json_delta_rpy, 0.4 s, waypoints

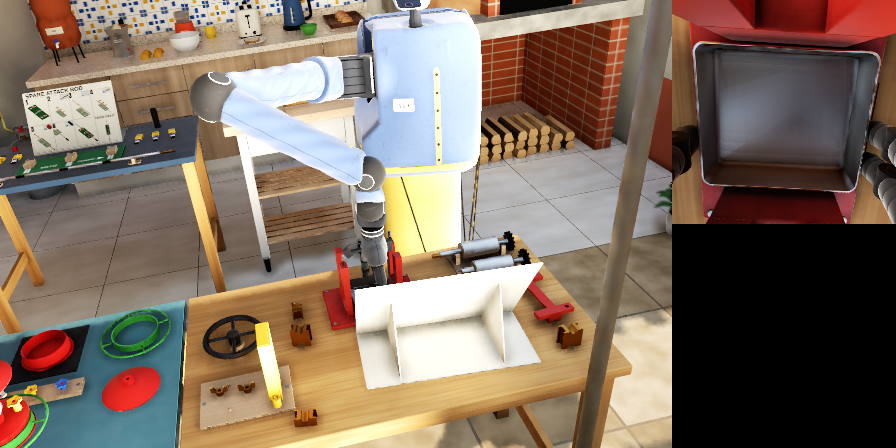R 619 -158 45, 1 0 -100, -97 -25 -1, 133, tips 0 -80 177, 15 76 178, -15 76 178. Base. Camera 1887 -82 1039, -85 -11 -52, -7 99 -11

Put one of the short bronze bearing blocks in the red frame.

{"arm": {"position": {"x": 0.0, "y": 0.2, "z": 5.3}, "grip": 0.92, "thumb": {"thumb_x": 0.0, "thumb_y": -2.2, "thumb_z": 0.0}, "index": {"index_x": 0.0, "index_y": 5.0, "index_z": -0.1}, "middle": {"middle_x": 0.0, "middle_y": 4.1, "middle_z": 0.0}}, "base": {"forward": -0.1, "left": 0.0, "turn_left": 0.0}}
